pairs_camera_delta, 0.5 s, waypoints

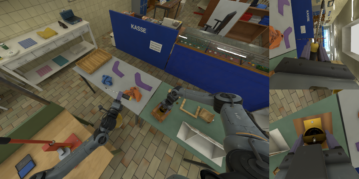R 285 203 907, -19 66 73, -69 -61 38, 74. L -103 36 645, 22 -76 61, 33 -53 -78, 27. Base. Camera 1056, 0 -53 -85

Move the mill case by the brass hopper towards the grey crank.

R: position x=+42 y=-65 z=+40 rotation rx=+0.4 ry=+0.8 rz=+0.8 grip=-10 | L: position x=+0 y=-1 z=+0 grip=-27 | base forward=+0 left=+0 turn_left=+0.0
